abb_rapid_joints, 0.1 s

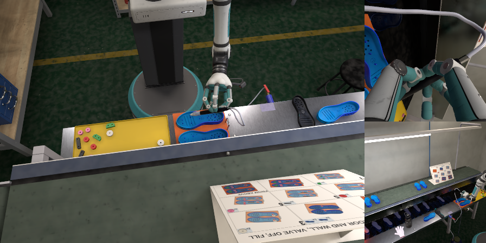R joints -37 48 122 54 -67 42, 608 183 194, 93 -24 -29, -1 -79 62, 15, tips 0 -11 140, 11 -10 141, 8 16 143, -7 17 143, -11 -11 141. Torso joints 764. Base. Camera 1037 -17 1035, -43 6 -90, 15 99 0
MoveAbsJ [-37.4,47.8,122.4,54.4,-67.3,41.7], vmax, fine, tool0;
g_MoveTo 15.3;
Set_thumb [0.0,-11.1,139.8];
Set_index [10.7,-10.5,140.5];
Set_middle [7.6,16.1,142.7];
Set_ring [-7.4,16.5,143.2];
Set_little [-11.0,-11.0,140.8];
Set_torso [763.7];
Set_base [0.0,0.0,0.0];

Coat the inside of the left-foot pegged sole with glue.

MoveAbsJ [-36.3,48.1,122.8,53.0,-67.6,41.4], vmax, fine, tool0;
g_MoveTo 0.1;
Set_thumb [0.0,-0.2,132.0];
Set_index [-2.3,7.4,128.5];
Set_middle [4.6,-12.0,125.6];
Set_ring [-6.3,-12.5,126.0];
Set_little [2.2,8.9,128.6];
Set_base [0.0,0.1,0.0];
